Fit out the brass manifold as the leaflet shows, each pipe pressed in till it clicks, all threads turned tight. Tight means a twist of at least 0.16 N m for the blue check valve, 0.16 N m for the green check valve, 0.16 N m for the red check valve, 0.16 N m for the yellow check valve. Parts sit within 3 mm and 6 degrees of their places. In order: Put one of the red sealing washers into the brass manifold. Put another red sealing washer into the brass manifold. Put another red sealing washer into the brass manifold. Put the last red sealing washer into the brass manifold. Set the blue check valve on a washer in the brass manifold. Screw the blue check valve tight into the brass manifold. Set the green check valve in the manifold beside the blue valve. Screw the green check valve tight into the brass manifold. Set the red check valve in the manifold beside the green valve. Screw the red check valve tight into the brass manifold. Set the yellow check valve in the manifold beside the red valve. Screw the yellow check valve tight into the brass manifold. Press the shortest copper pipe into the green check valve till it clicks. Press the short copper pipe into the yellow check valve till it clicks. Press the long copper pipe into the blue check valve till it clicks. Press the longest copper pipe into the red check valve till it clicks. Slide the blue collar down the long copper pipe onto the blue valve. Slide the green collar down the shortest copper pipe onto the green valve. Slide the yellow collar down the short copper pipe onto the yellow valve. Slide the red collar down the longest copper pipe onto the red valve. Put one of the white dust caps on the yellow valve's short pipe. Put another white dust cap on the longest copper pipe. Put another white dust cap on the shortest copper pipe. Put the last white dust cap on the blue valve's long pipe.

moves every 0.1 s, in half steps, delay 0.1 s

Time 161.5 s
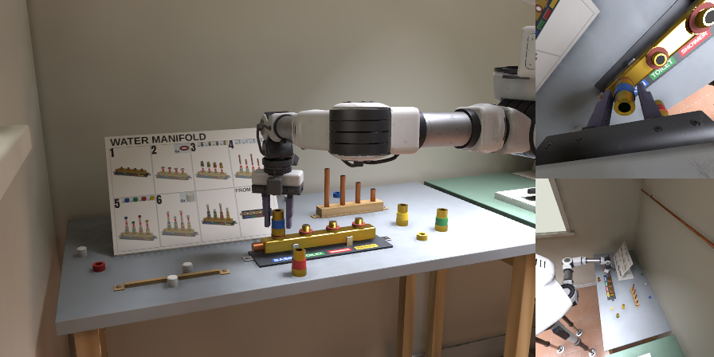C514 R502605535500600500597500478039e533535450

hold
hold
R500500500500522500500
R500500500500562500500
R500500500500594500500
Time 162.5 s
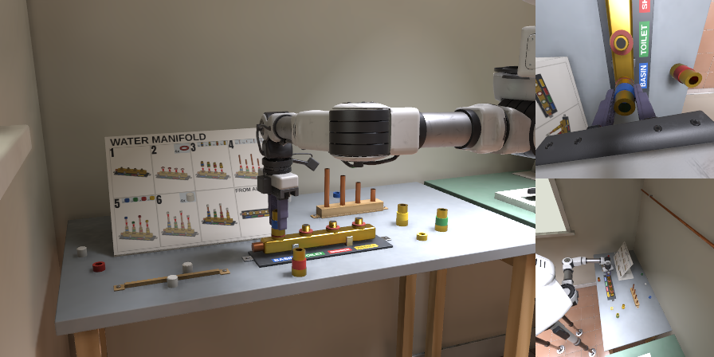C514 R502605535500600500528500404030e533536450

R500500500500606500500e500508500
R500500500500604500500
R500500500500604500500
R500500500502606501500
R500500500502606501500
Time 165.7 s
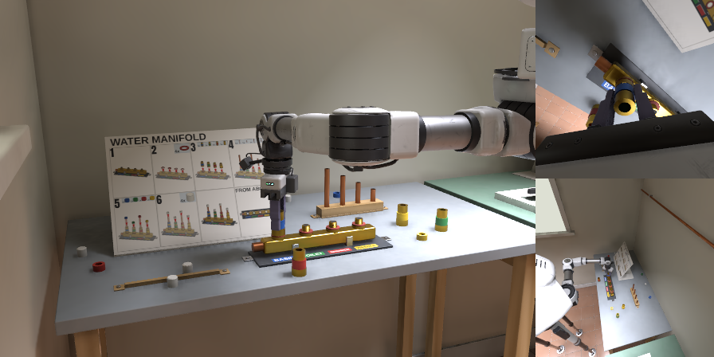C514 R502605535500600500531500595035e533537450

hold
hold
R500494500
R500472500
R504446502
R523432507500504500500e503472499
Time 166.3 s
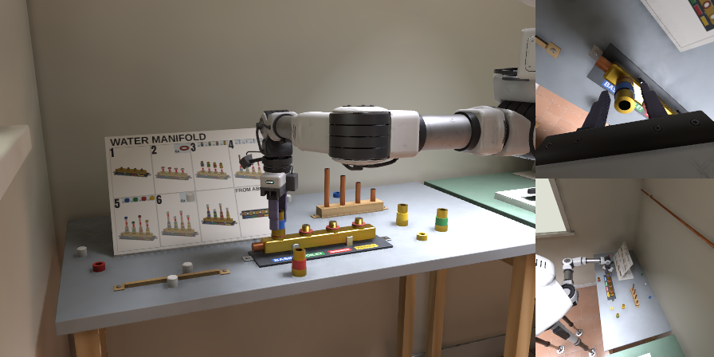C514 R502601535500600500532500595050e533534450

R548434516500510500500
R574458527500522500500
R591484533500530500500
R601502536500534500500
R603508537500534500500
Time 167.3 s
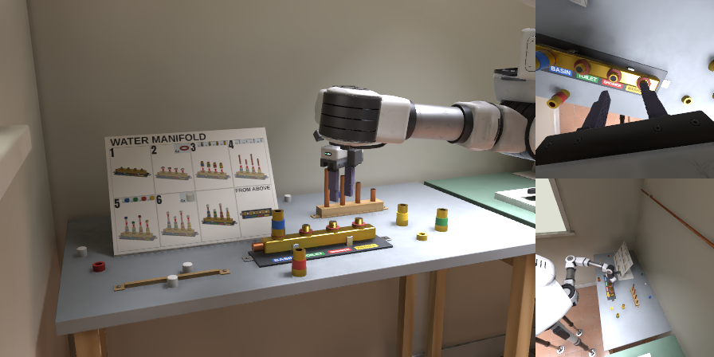C514 R546593551499600500572501569050e529530464

R600514538501534498500
R601514536500534500500
R601512536500534500500e489514587
R599512535500534500500e494514591
R598514537501534498500
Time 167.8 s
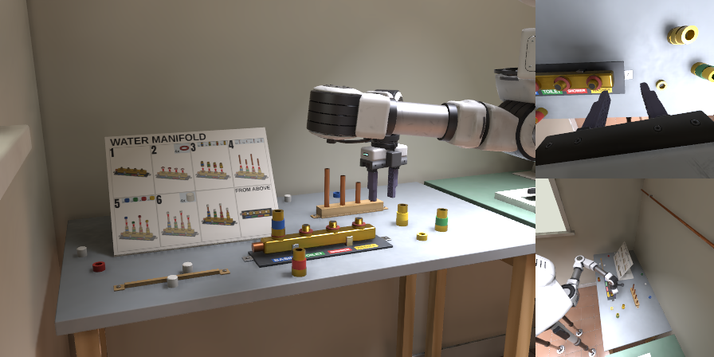C514 R573596560499600500590501543050e526533486

R600514538501536498500
R601512536500534500500
R601512536500534500500
R596510536501532498500
R581510530501528498500
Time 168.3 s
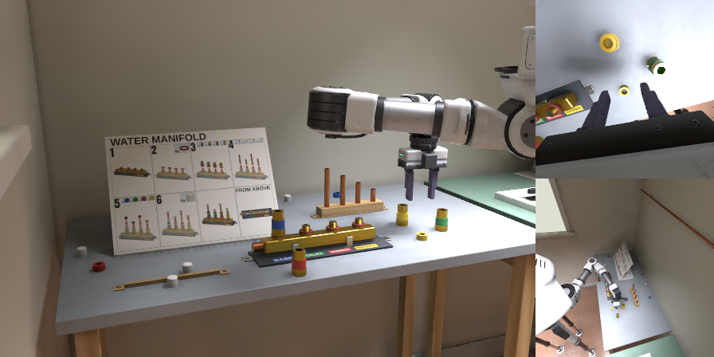C514 R597599569499600500599501516050e530534509

R561508522500522500500
R532504512
R512500504
R501500498501500498500
hold
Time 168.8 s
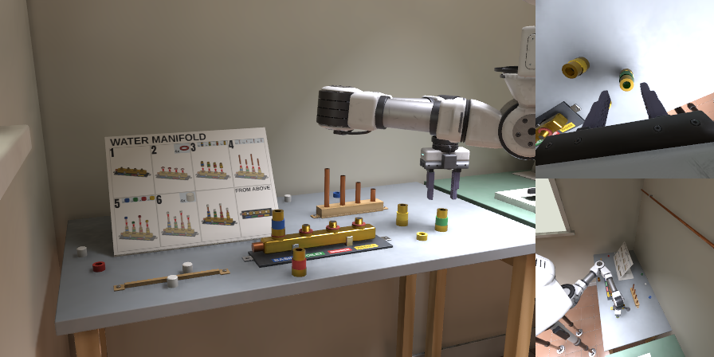C514 R610601574500600500600500500050e535535524

R500504500
R503520499
R504538497
R504546497
R502544496
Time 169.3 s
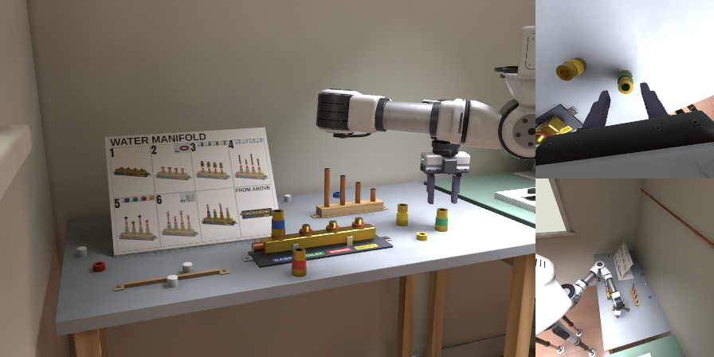C514 R611607573500600500600500500050e535538524

R501538498
R500534500e502526501
R500532500
R500530500
R500518500
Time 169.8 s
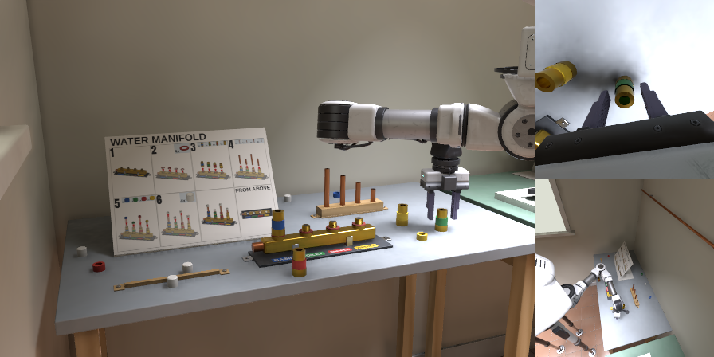C514 R611616573500600500600500500050e536544525

R500506500
hold
hold
R500500500500500500460
R500500500500500500460
R500500500500500500460
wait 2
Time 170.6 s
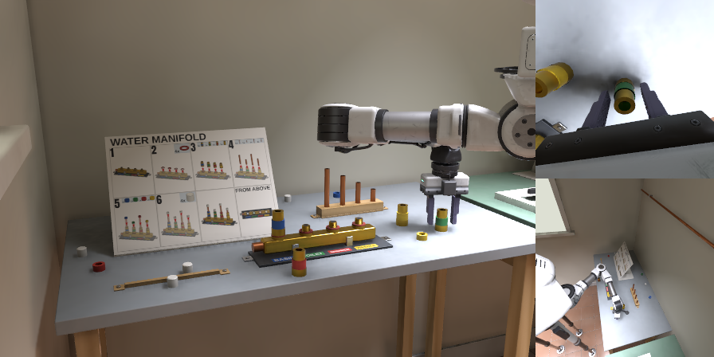C514 R611618573500600500600500500043e536544525

R500500500500500500464
hold
hold
R496486498
R490460497
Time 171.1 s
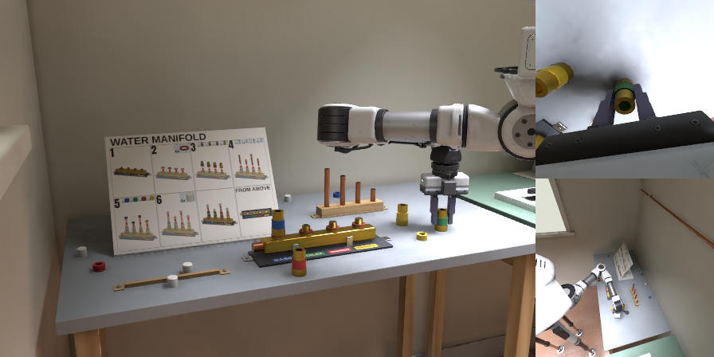C514 R610617573500600500600500500030e535543524

R479446494500478500500
R463452488500440500500
R454466485500412500500
R450474483500402500500
R448478483498400499500e479494440
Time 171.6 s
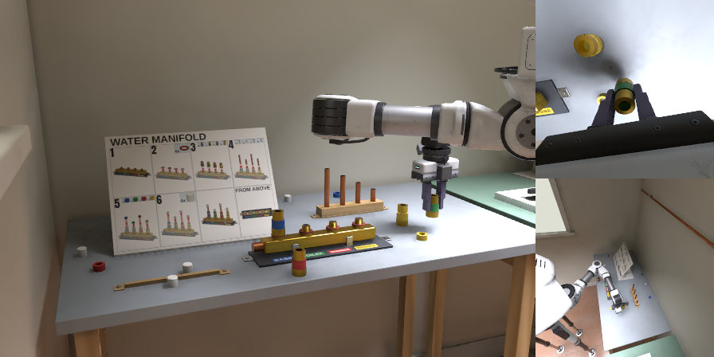C514 R602607571500600500589500545030e532538516

R447482482498398499500e482498439
R447484482500398500500e484498438
R447488482500398500500
R446486483500398500500
R446486483500398500500
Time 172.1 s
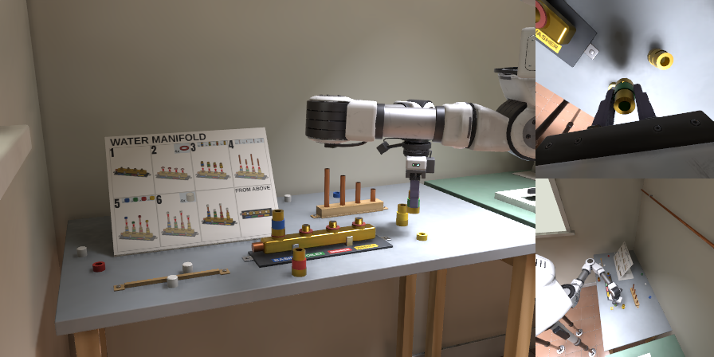C514 R587602565500600500508500600030e527536497

R447488482500398500500
R447488482498398499500
R444486482498400499500e498494447
R444486482499400502500e500496451
R447488482499398502500
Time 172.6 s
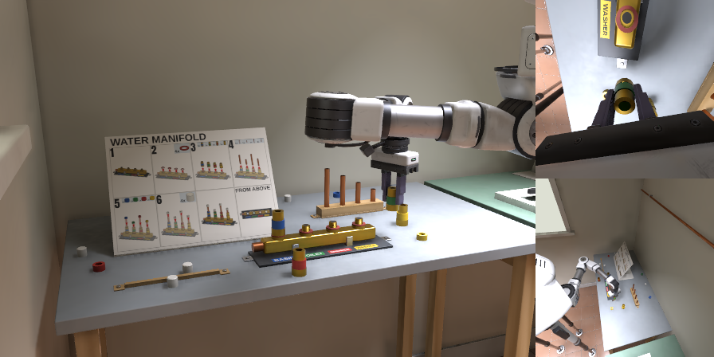C514 R572598561500600500425500566030e526534483

R447488482500398500500
R446486483500398500500
R447488482500398500500
R447488482500400500500
R446486483500400500500e507490461
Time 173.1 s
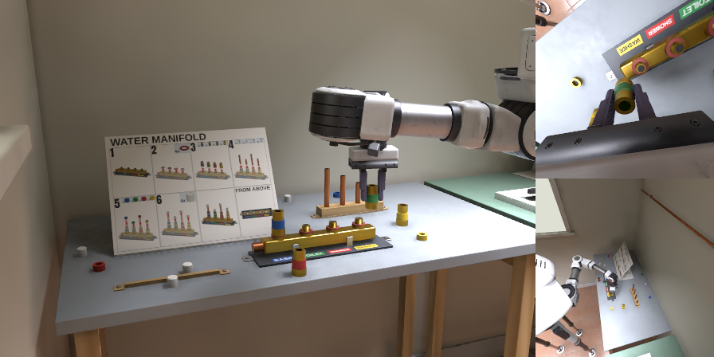C514 R558595556500600500402500478030e528530470

R446486483500398500500e507488463
R447488482499398502500e507490468
R447488482499398502500e508488471
R446488483500398500500e509484473
R445488481500398500500
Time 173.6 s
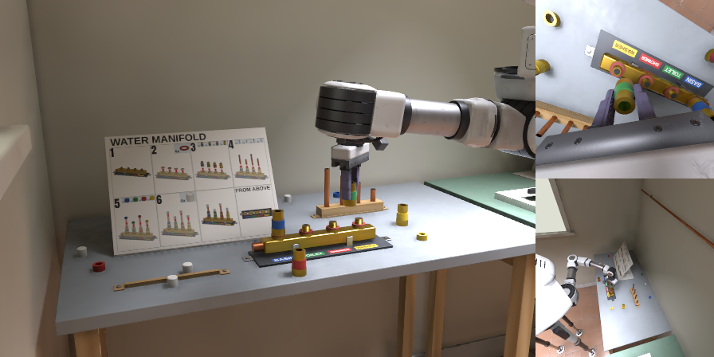C514 R543592551500600500460500408030e530527462

R445490481500400500500
R447492482500400500500
R446494483500398500500
R444498482500398500500
R446506483500398500500
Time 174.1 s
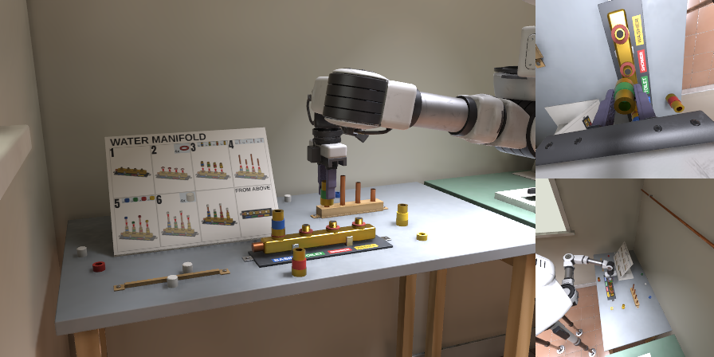C514 R529590546500600500550500413030e532523456

R456514484500408500500e503504490
R471522490500426500500e501506494
R487520495500452500500e499508497
R496510500499478502500e499502502
Re499500502
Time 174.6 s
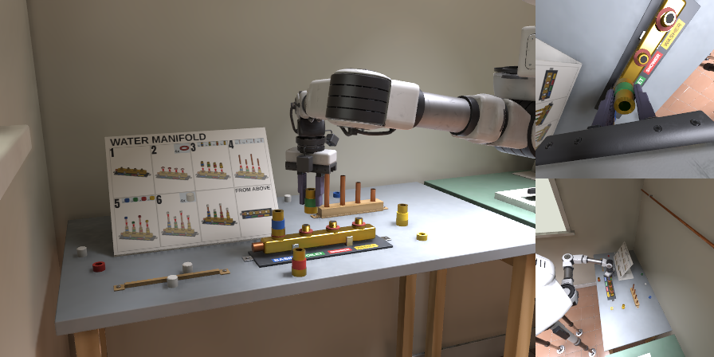C514 R522595544500600500589500454030e533524455

hold
hold
R490512488
R482526477
R483530480
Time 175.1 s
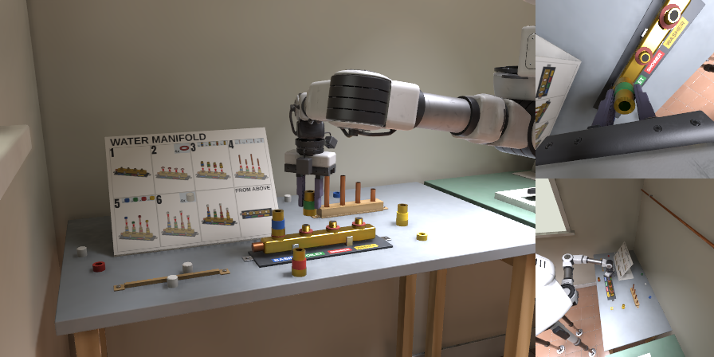C514 R520597542500600500589500454030e533525453

R490524488
R496518495
R498514499
R500510500
R500510500
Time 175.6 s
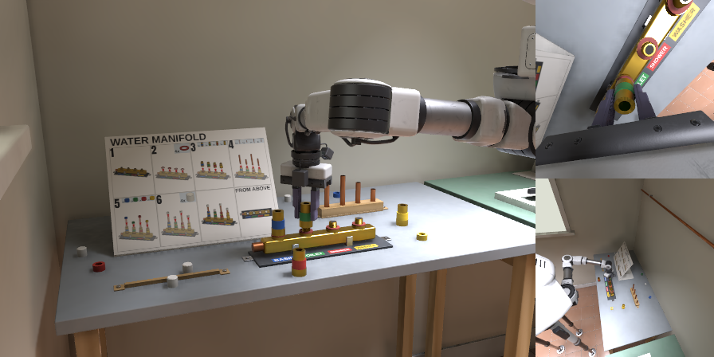C514 R519602540500600500589500454030e533527452

hold
hold
R500504500500544500500
R500504500500590500500
R500504500500610500500
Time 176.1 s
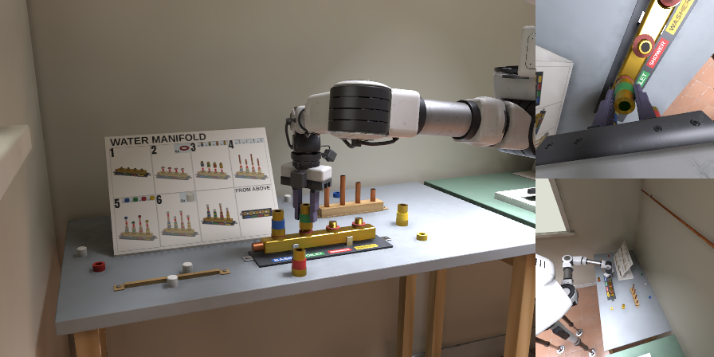C514 R519603540500600500570500429030e533528452

R500504500500612500500
R500504500500614500500
R502504501500614500500
R502504501500612500500
R502504501500612500500
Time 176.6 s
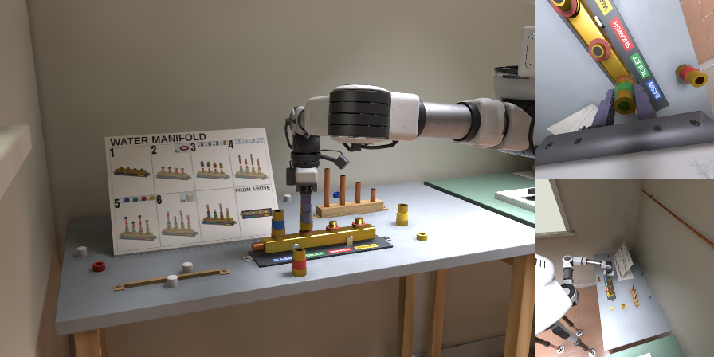C514 R519603541500600500477500403030e533530452

R502504501500614500500e499516497
R503504499500614500500
R503504499500614500500
R503504499500614500500
R503504499500614500500
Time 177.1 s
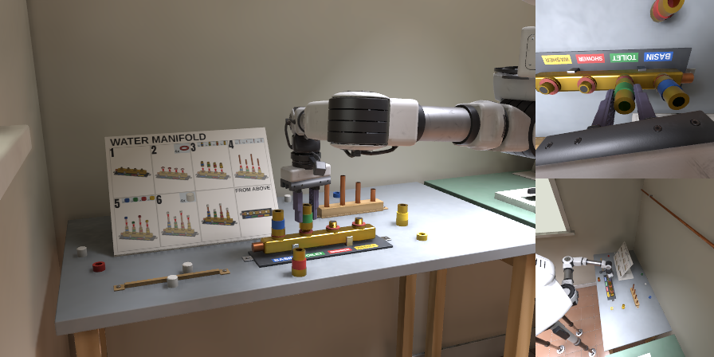C514 R519603541500600500405500469030e533532452

R501504498500612500500
R501504498500612500500
R501504498502614501500
R501504498502614501500
R501504498500612500500
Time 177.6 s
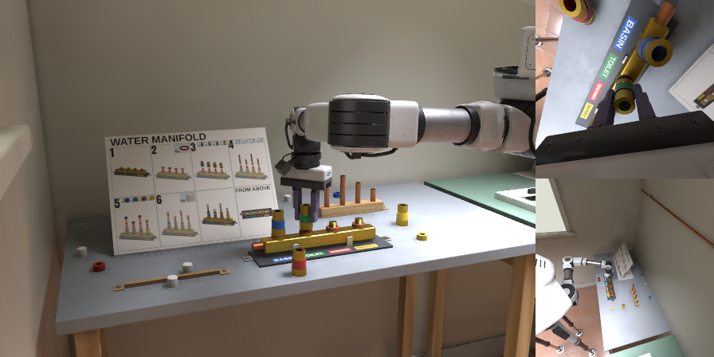C514 R519603541500600500424500565030e533533452

R501504498499612502500
R499504497499614502500
R499504497500614500500
R499504497500614500500
R499504497500612500500e501510494
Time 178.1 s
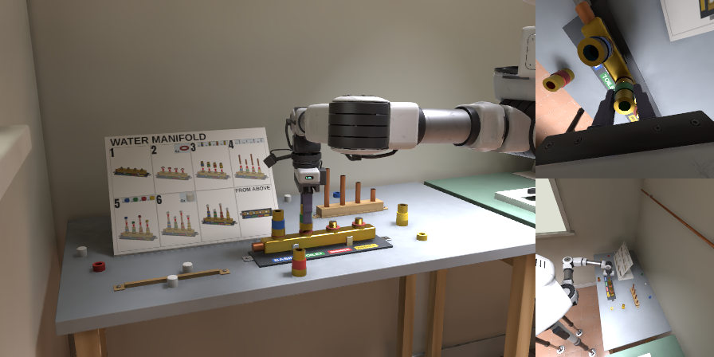C514 R519603540500600500516500599030e533533452

R499504497500612500500
R499504497500614500500
R498504499500606500500
R498504499500568500500
hold
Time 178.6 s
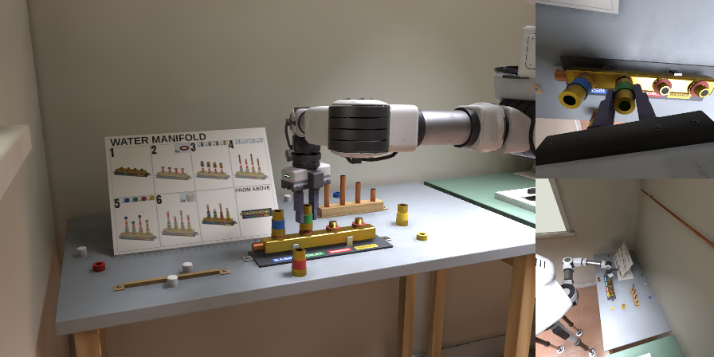C514 R519603540500600500585500552030e533534452

R498504499502506501500
hold
hold
R498504499500500500510
hold
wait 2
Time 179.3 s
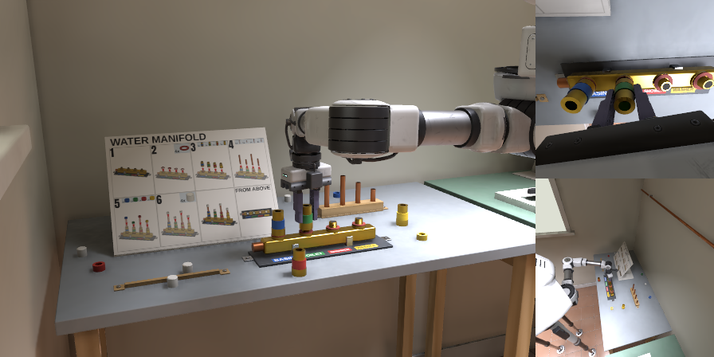C514 R519603540500600500588500548035e533535451

R500500500500492500500
R502500501500454500500
R502500501500414500500
R499500502500392500500e499504502
R499498502500388500500
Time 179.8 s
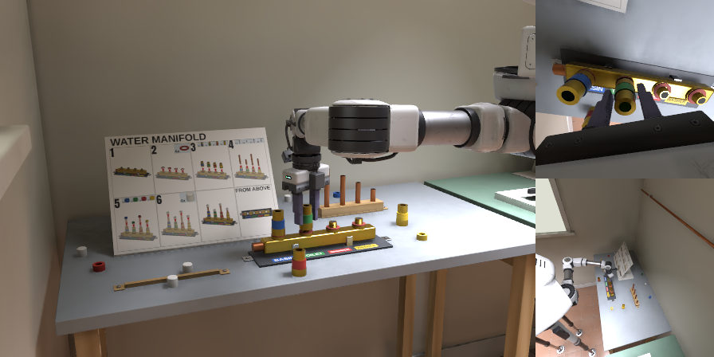C514 R519604540500600500561500579040e533535451

R500500500500386500500
R501500498500386500500
R500500500501388498500
R500500500501388498500
R500500500500386500500
